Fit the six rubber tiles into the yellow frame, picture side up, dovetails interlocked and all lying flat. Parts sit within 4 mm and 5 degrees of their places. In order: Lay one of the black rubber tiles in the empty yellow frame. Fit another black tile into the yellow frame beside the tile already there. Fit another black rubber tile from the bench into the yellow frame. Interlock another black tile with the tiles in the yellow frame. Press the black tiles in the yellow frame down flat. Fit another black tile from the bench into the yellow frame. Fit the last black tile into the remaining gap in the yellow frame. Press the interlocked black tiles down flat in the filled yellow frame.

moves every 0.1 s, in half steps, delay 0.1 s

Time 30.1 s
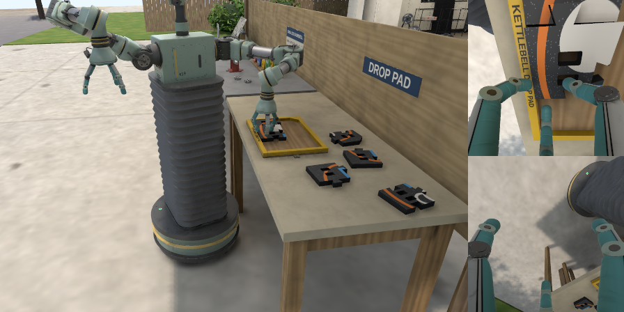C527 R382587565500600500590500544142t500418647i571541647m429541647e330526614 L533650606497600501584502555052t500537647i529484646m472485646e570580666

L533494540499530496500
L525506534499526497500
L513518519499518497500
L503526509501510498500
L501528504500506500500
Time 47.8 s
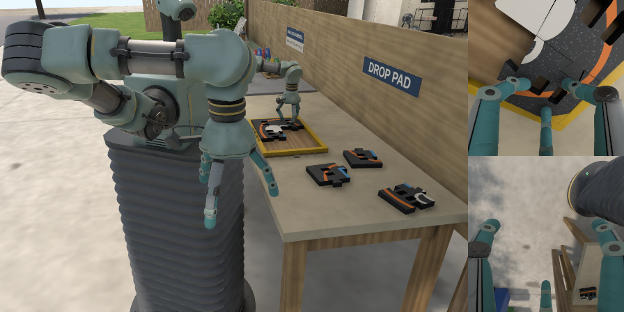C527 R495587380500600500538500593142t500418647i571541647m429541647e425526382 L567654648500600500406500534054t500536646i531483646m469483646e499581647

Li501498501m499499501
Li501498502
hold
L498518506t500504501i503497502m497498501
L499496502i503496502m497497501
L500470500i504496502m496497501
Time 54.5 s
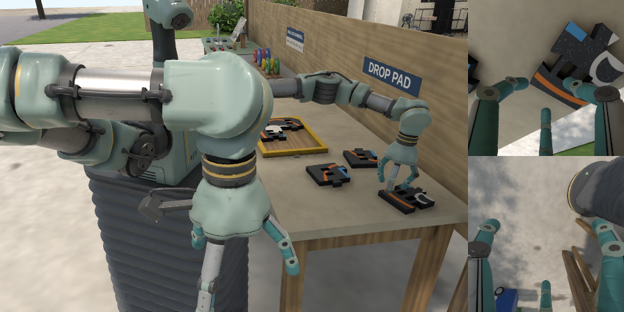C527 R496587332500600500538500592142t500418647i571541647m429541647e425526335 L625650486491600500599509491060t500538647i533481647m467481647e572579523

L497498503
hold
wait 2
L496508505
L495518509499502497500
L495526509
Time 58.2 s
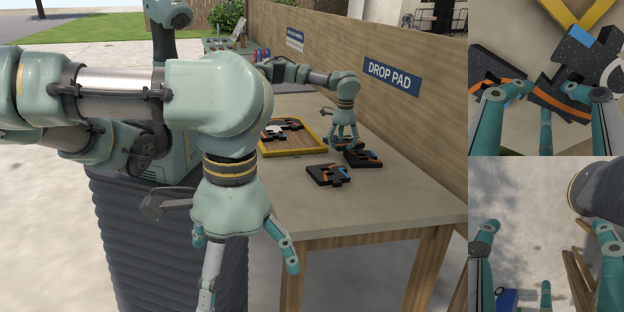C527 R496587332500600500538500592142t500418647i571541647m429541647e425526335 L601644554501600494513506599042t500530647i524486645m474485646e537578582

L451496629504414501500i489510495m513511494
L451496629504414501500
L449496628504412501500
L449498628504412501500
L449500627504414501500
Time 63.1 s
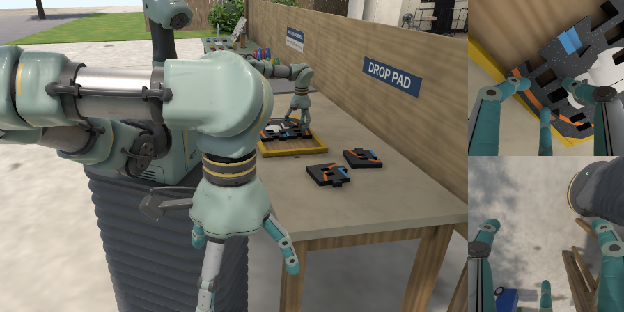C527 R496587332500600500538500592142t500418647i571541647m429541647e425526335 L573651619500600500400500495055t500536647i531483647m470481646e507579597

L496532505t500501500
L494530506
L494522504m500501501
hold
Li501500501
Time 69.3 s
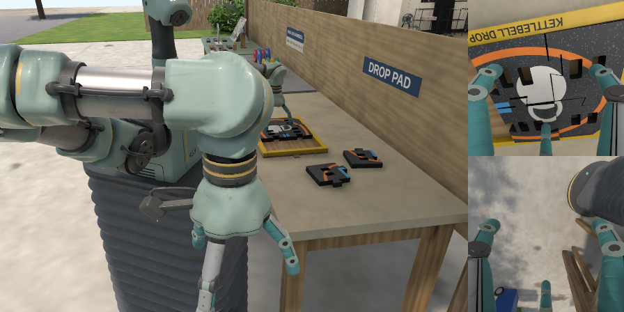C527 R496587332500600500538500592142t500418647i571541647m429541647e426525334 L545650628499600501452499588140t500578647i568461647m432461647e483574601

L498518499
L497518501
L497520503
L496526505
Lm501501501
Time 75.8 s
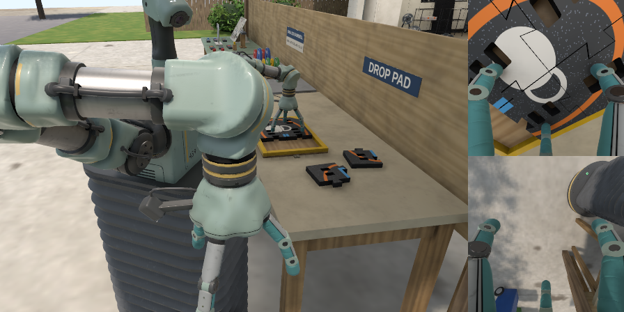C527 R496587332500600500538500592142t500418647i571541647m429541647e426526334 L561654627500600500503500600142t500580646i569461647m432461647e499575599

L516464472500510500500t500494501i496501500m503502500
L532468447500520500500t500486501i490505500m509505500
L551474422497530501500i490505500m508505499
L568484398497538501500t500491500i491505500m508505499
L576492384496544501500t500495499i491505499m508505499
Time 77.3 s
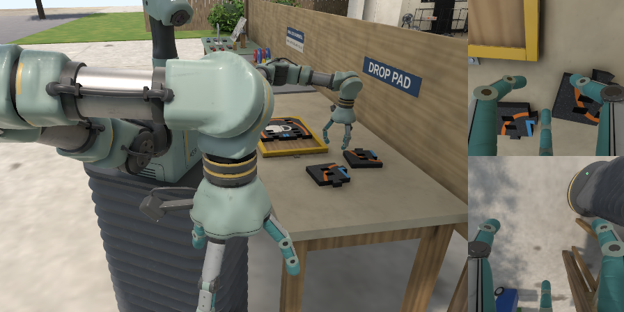C527 R496587332500600500538500592142t500418647i571541647m429541647e425526334 L605647560493600497578508562070t500548647i536479647m466480647e541580578

L545512429500528500500t500494499i489506498m510506498
L530514455500518500500t500499500i499500500m501500500
L513508479t500493500i495503499m505503499
L503502492t500497501i505497501m495497501
Lt500498500
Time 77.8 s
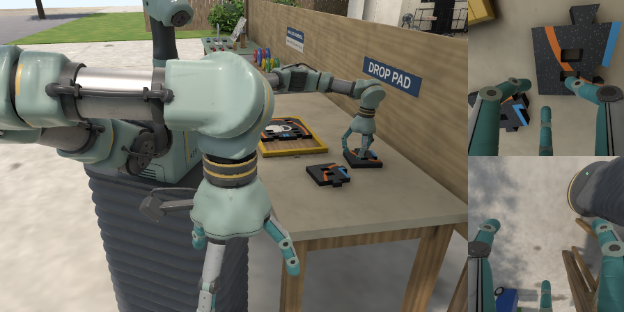C527 R496587332500600500538500592142t500418647i571541647m429541647e425526334 L616650545491600497589509545055t500540646i529483646m471483646e554581565

Li504498501
Lm498499500
L498498499
hold
L498502499
L497510501
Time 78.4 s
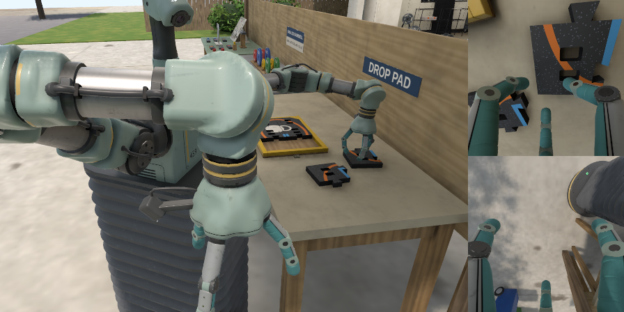C527 R496587332500600500538500592142t500418647i571541647m429541647e425526334 L616650544491600497589509545059t500538646i533481647m467481647e554582565

L497520501498500499500
L497526501
L498528499
L498526499
L498520499t500495500i495503500m504503500
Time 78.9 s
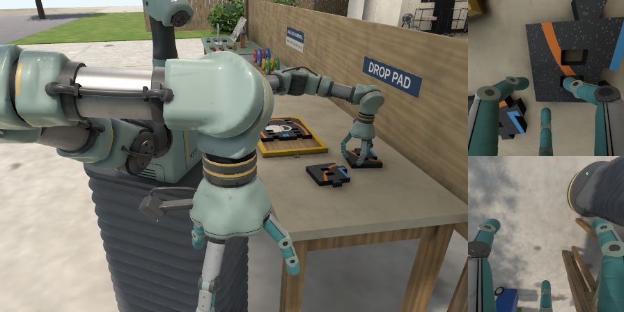C527 R496587332500600500538500592142t500418647i571541647m429541647e425526334 L616656544491600496589510544059t500538646i533481647m467481647e554584564

L498512499
L498506499t500495500i495503500m504502500
L498502499t500495500i495503500m504502500
Lt500495500i499500500m504502500
Lt500501500m504502500
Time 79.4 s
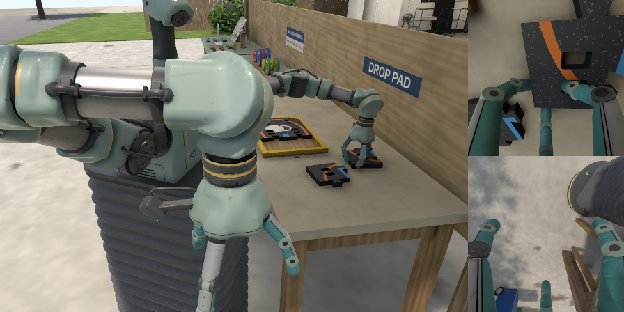C527 R496587332500600500538500592142t500418647i571541647m429541647e425526334 L616659544491600496589509545048t500532647i527484647m472484647e554586564

Lt500499500i498502499m501500500
Lt500494498i491506497m506504498
Lt500488496i485509494m512507495
Lt500485495i482512492m516510493
L497498501i483511493
hold
L497498503
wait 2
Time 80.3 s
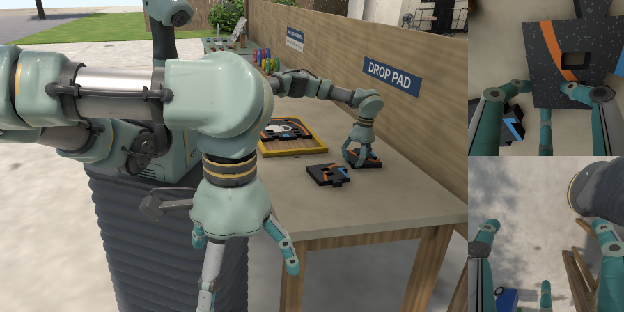C527 R496587332500600500538500592142t500418647i571541647m429541647e425526334 L616659545491600496589509544043t500530646i525484646m475485646e554586564

hold
L497476501
L496454501
L484436503
L467432510501498498500i486511494m513509495
L437438523503496497500
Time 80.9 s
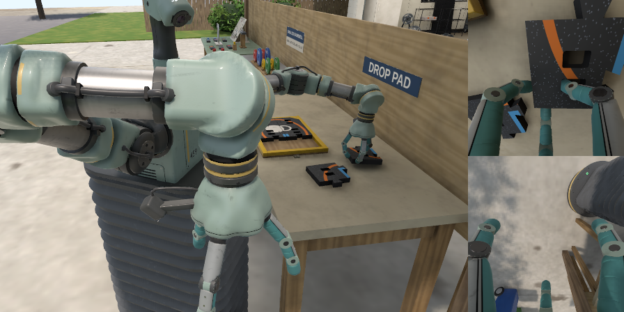C527 R496587332500600500538500592142t500418647i571541647m429541647e425526334 L616653545491600496589510544042t500531647i524485646m476486645e553583565

L409452533503494497500
L382472545503494497500
L365486550501492498500
L358494554503492499500
L356496551503492497500m511509495
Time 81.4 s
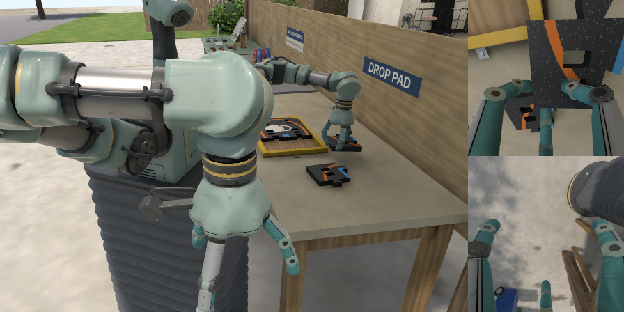C527 R496587332500600500538500592142t500418647i571541647m429541647e425526334 L594644553493600498587507549042t500531647i525486646m476486645e534578584

L356496551503492497500
L356496551503492497500e362484553
L356498553503492499500e358488541
L358502552503492499500
L370508547503492499500
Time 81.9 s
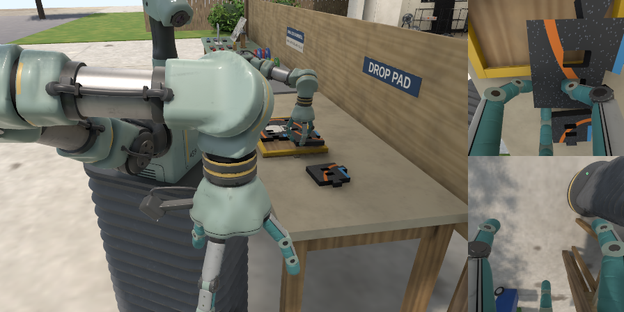C527 R496587332500600500538500592142t500418647i571541647m429541647e425526334 L564645565496600499584504554042t500531647i525486646m476486645e501574599

L387514541503494499500
L417518529503496499500e411496502
L445518520i487511494m510510495
L474512508
hold
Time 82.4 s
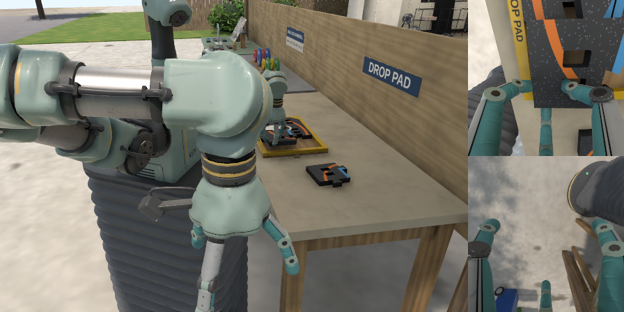C527 R496587332500600500538500592142t500418647i571541647m429541647e426525334 L537649575497600501581502558042t500531647i525486646m476487645e476572601

hold
L497496501
hold
L496496501501498498500
L498500499503498499500
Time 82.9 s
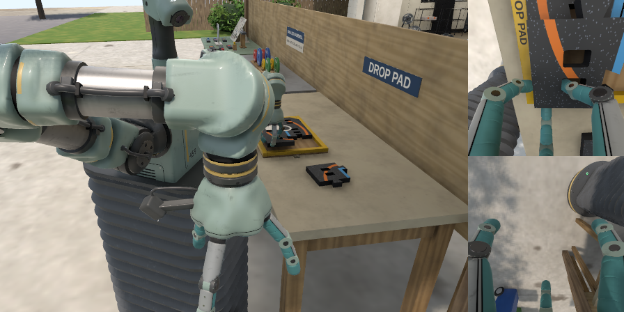C527 R496587332500600500538500592142t500418647i571541647m429541647e426525334 L536650576497600501581502558042t500531647i525486646m476487645e475572601

L499502497504498499500
L499506497504498499500
L496508499
L497510501t500484494m509510496
L496510501
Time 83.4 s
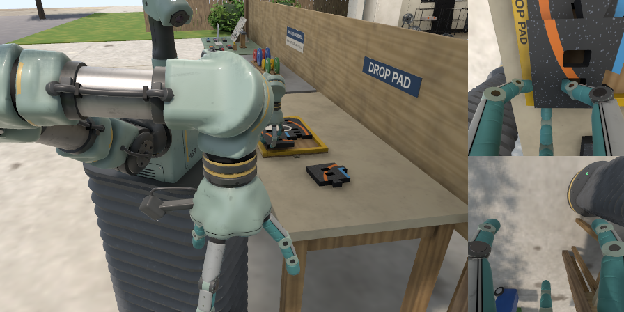C527 R496587332500600500538500592142t500418647i571541647m429541647e426525334 L536651575497600502580501559042t500531647i525486646m476487645e476573601

L498510499
L496510499500500500500
L496508501499500502500
L497504501
L497502501i488511495
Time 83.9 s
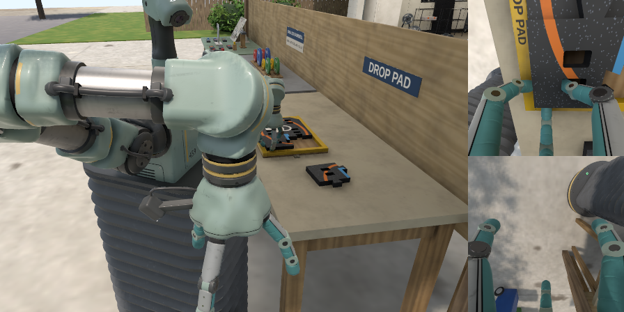C527 R496587332500600500538500592142t500418647i571541647m429541647e426525334 L536654575497600502580502559042t500531647i525486646m476487645e477573601

L497504501t500488495i491509496m507508497
L497502501t500496499i497503499m502503500
L497498501t500501500i500499500m499499501
L497488501502500501500t500501500i502498500m498498501
L499476502t500502500i503498500m496497501
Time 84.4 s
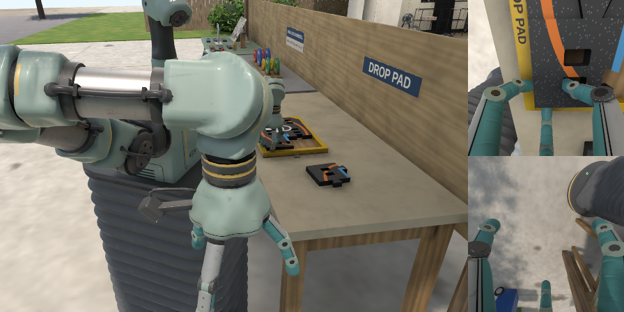C527 R496587332500600500538500592142t500418647i571541647m429541647e426525334 L536655575496600501580502560044t500534647i526486646m476488645e477573601

L503468505t500502500i503498500m496498500
L507468511499502497500i504498500m496498500
L520476523497502495500t500501499i503498500m497498500
L530482535497502495500m498498501e506504500
L537492542499504496500m498498501e515506501
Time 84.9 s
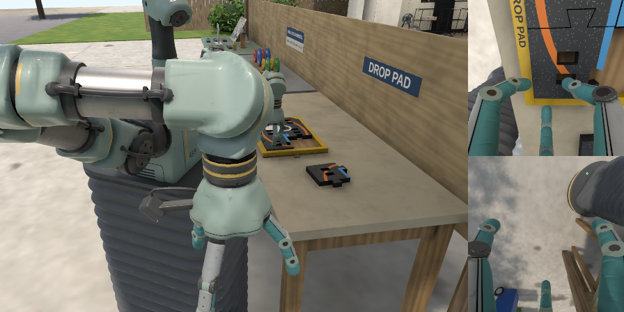C527 R496587332500600500538500592142t500418647i571541647m429541647e426525334 L538649577497600501581502559053t500536647i530483646m471484646e476571601

L534500539499504496500e512508502
L521512526
L509520511
L499528502501500498500
L497528501
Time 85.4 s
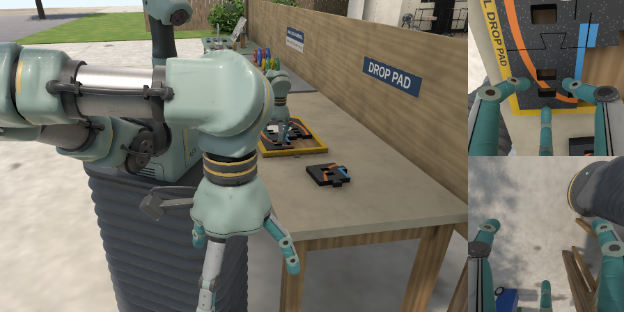C527 R496587332500600500538500592142t500418647i571541647m429541647e426525334 L544651584500600500582500557056t500536646i531482646m469483647e479573601

L497526503
L496522505
L496522505
Lt500497500i497501500m503501500
Lt500492498i491505498m510505498
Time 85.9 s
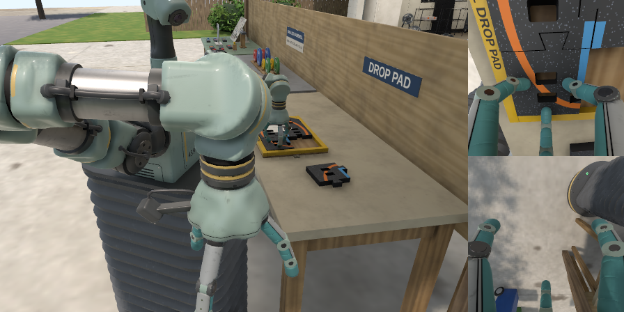C527 R495587332500600500538500592142t500418647i571541647m429541647e426525334 L544654584501600500582499557056t500537646i531483645m469483645e479574601

Lt500487497i485508496m516508496
Lt500487497i485509496m516509496
L491514501
L489500496t500496500i500500501m500500501
L490484492496500505500t500503502i510494504m489494504
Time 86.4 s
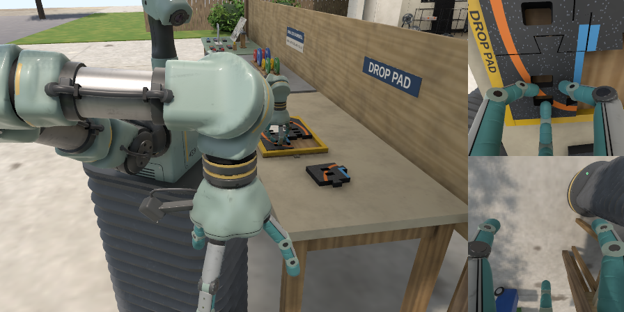C527 R496587332500600500538500592142t500418647i571541647m429541647e426525334 L546655585503600502582497557029t500530644i517491641m484491642e479574601

L499470485496504505500t500509503i516491505m483491505
L509458473497512503500t500509502i513492503m486492503
L523460451499522504500t500506501e538496500
L537470428499532504500
L550482407499542504500
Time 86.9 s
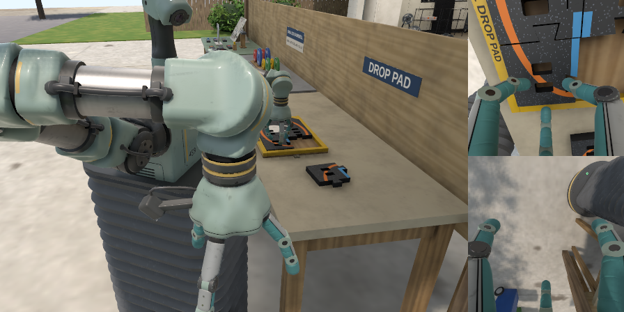C527 R496587332500600500538500592142t500418647i571541647m429541647e426525334 L546649580500600500586500551057t500537646i531482646m469482646e482572601

L556490396496550505500
L558496391496552505500
L556498388498552506500
L557500386499552504500
L556502388499552504500
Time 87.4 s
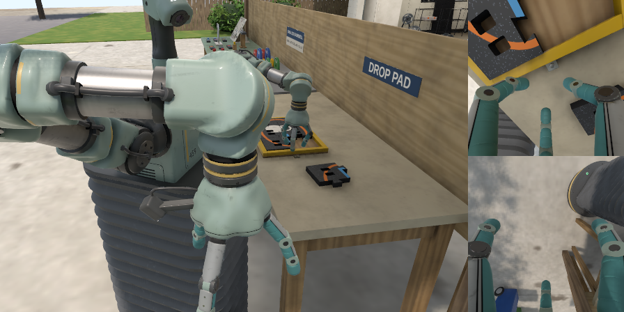C527 R496587332500600500538500592142t500418647i571541647m429541647e426525334 L559647556496600499599505515059t500538647i532481646m468481646e506574597

L553504398499546504500
L546508412501540504500
L532512435501530504500
L520514458499520502500
L509508480
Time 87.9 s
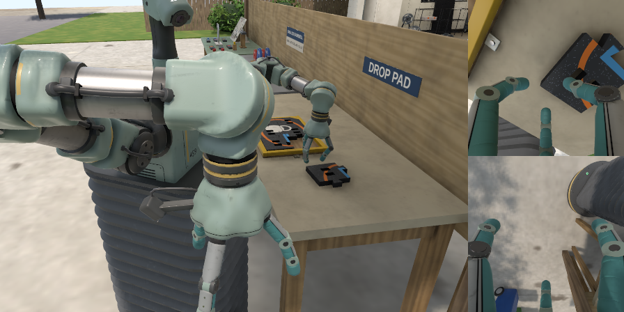C527 R496587332500600500538500592142t500418647i571541647m429541647e425525334 L571649534491600502598509480059t500538647i532481646m468481646e531579586

hold
hold
L497498501500500500500
hold
L498500499
L498508499
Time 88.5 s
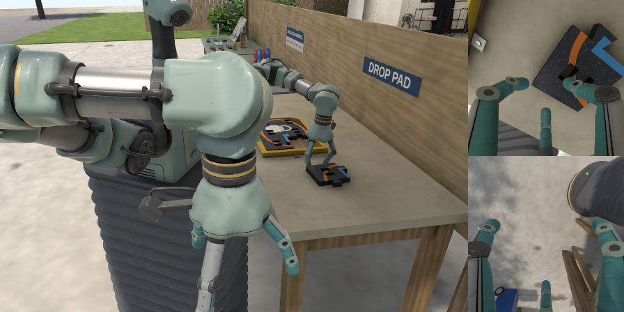C527 R496587332500600500538500592142t500418647i571541647m429541647e425525334 L572650531491600502597509476059t500538647i532481646m468481646e534580584

L498518499500502500500
L498526499
L498530499
L497528501
L497522501t500496500i497502500m503502500
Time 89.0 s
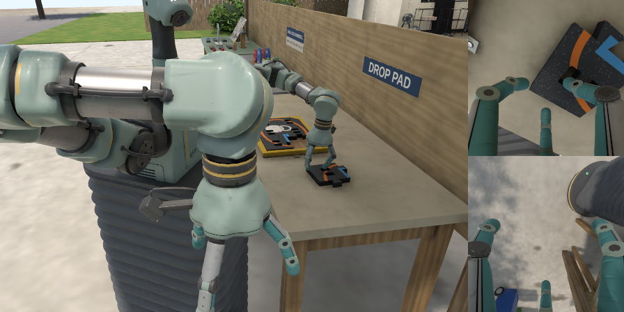C527 R496587332500600500538500592142t500418647i571541647m429541647e425525334 L573655531491600502596509475059t500538647i532481646m468481646e535581584

L497516501t500495500m504502500
L498510499t500495500i497502500m504502500
Lt500495500i497502500m504502500
L498502499t500498500i497502500m504502500
Lt500501500i497502500m503502500
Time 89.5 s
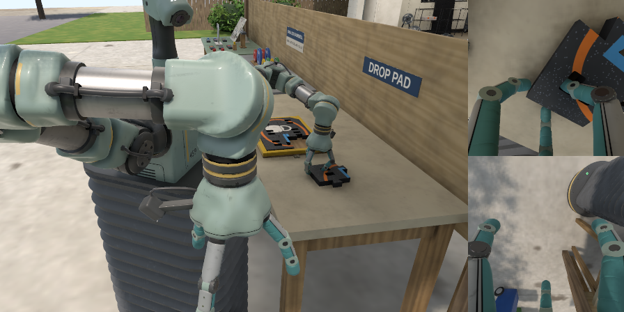C527 R496587332500600500538500592142t500418647i571541647m429541647e425525334 L573659531491600502596509475051t500533647i529483646m471483646e535582583

L497500501i500500501m499500500
Lt500494498i495503498m505504498
Lt500488497i489506496m511507496
Lt500484495i484509493m516510493
L498494499t500486496i485509494m515510494
L497476501
L499454502500498500500
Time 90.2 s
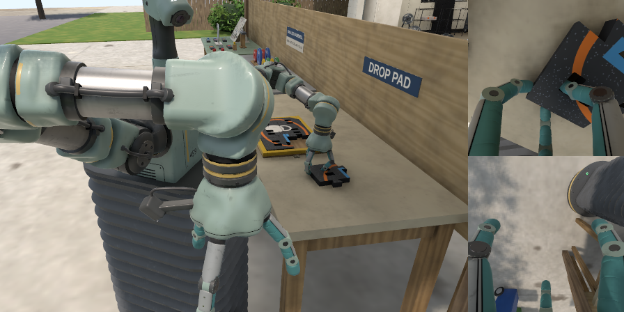C527 R496587332500600500538500592142t500418647i571541647m429541647e425525334 L573659531491600502596509475044t500530646i526485646m474484646e535583583

L500436506500492500500
L501432511498480499500i488508495
L503440522498462499500
L506454534498442499500t500486495i490508496
L509472543501426498500
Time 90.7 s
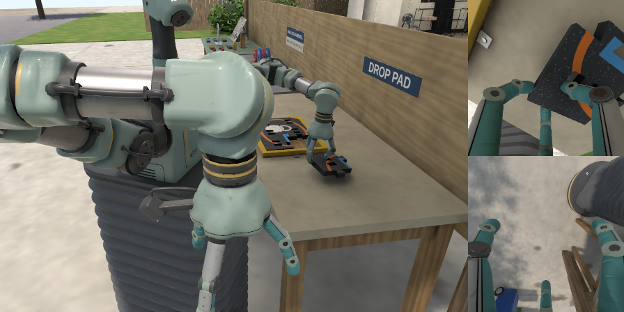C527 R496587332500600500538500592142t500418647i571541647m429541647e425525334 L573647533491600500599509487042t500531647i524486645m475485646e532579585

L510486552501414496500
L510494554501410496500
L509496556501408496500
L510496554501408496500
L510496554501408496500
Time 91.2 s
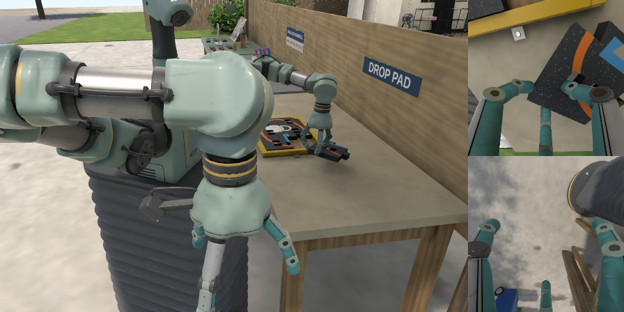C527 R496587332500600500538500592142t500418647i571541647m429541647e425525334 L576644544494600495585508551042t500531647i524486645m475485646e524577590

L510496554501408496500
L510496554503406497500
L510496552503406497500i491509497m513510495e482500509
L510496552503408499500e485504508
Re504502501 L510496552503408499500e487506506
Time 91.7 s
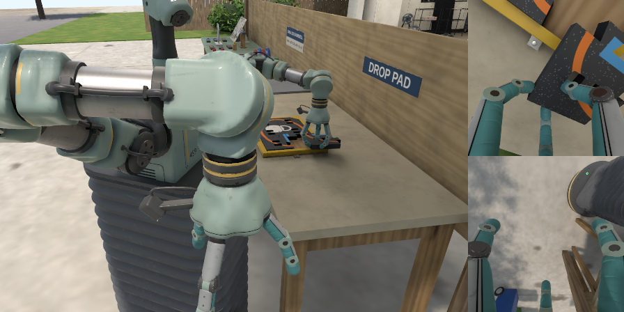C527 R496587332500600500538500592142t500418647i571541647m429541647e425526334 L579644557500600494527506596042t500531647i524486645m475485646e517575594

L510494554504408499500
L510494554504408499500
L510496552504408499500
L510498552504408499500
L510502552504408501500
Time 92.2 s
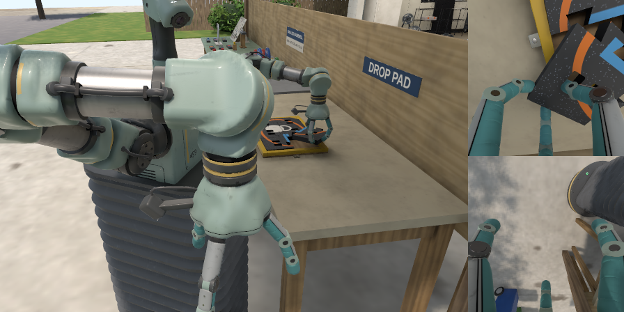C527 R496587333500600500538500592142t500418647i571541647m429541647e425526334 L582644570503600497454504589042t500531647i525487645m476485646e514576595

L510508547504414501500
L508512540502426501500
L505516529502446501500m511510494
L502518520502466501500
L499512508502482501500
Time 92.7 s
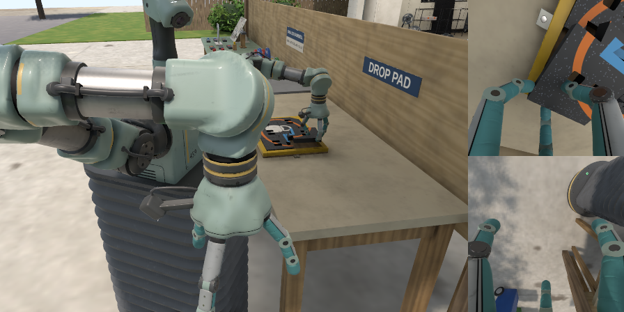C527 R496587333500600500538500592142t500418647i571541647m429541647e425526334 L584647580503600501411502546042t500531647i525487645m476485646e515576595

hold
hold
hold
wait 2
L497494497499500502500t500485494i491509496m511511495
hold
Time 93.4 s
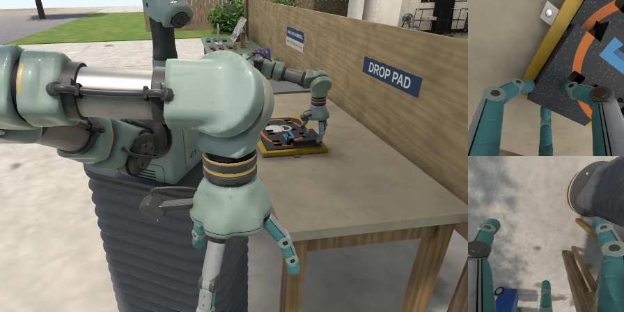C527 R496587333500600500538500592142t500418647i571541647m429541647e425526334 L585650582503600501407502536042t500531647i525487645m476486645e515576594

hold
hold
L499500497503500503500
L501504498504500508500
L501508498
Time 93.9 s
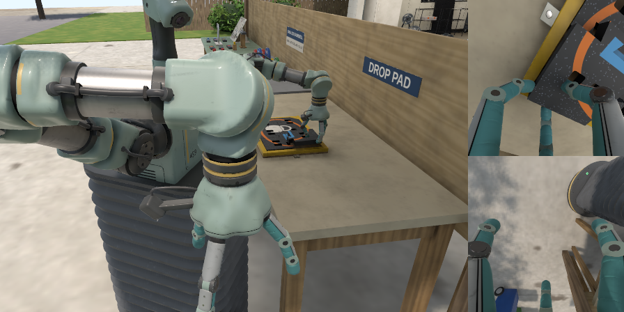C527 R496587333500600500538500592142t500418647i571541647m429541647e425526334 L585650581501600502407501536042t500531647i525487645m475486645e516576594

L498508499
L496510499
L496510499
L498510499501500498500
L500508500
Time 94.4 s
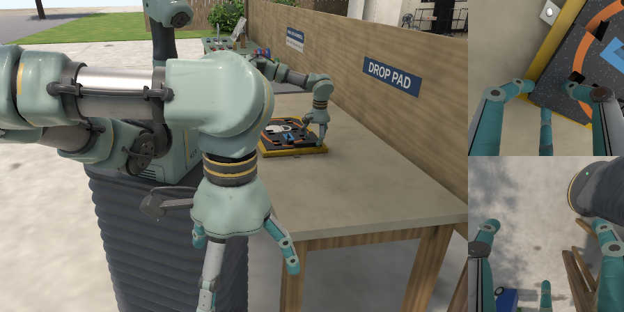C527 R496587333500600500538500592142t500418647i571541647m429541647e425526334 L585653581499600502407499536042t500531647i525487645m475486645e518577593

L500508500501500498500
L500508500501500498500
L501508498i492508497m510511495
L500506500t500489496i494506498m508508497
Lt500496499i498502499m503503499
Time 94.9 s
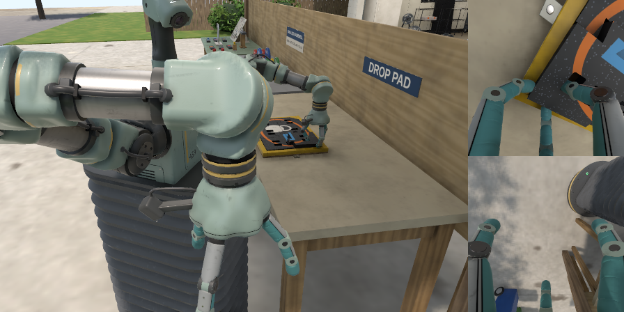C527 R496587332500600500538500592142t500418647i571541647m429541647e425526334 L585655581500600503407499535042t500531646i525487645m475486645e518577593

L498502499t500501500i501499500m499499500
L498500499t500502500i502499500m498499500
L498496499t500503500i503498500m497498500
L498486499
L496476501i503498501
L491468503498500499500
L483468507i502499500m499499500
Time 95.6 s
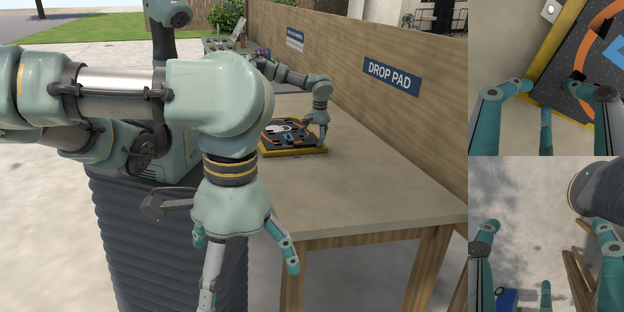C527 R496587332500600500538500592142t500418647i571541647m429541647e425526334 L585653581501600503407500536050t500536646i528485645m472484646e518577593

L469474517498498499500i502498500m498499500
L456482525i502498501
L450492530497498501500m498499501
L453500527497498501500i501499501
L469512517
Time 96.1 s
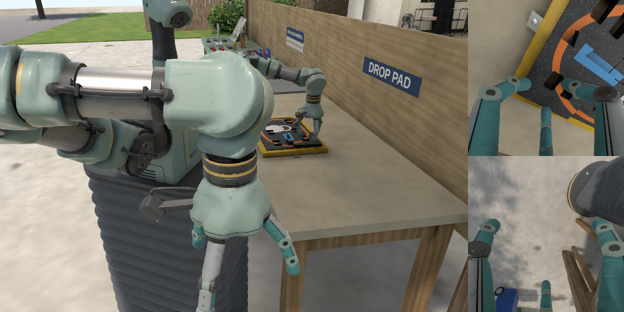C527 R496587332500600500538500592142t500418647i571541647m429541647e425526334 L578648586501600501406500535054t500536646i531483646m470483646e510574596

L485520508i500499500
L496526501
L497530501t500502501
L497532501
L497530503t500503502
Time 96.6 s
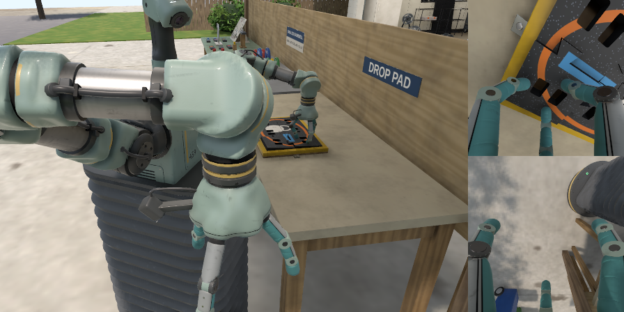C527 R496587332500600500538500592142t500418647i571541647m429541647e426526334 L575652588500600501406500534054t500534645i531482647m469482647e507574597

L497524503
hold
L497522503499500502500t500503501i501499501
hold
hold
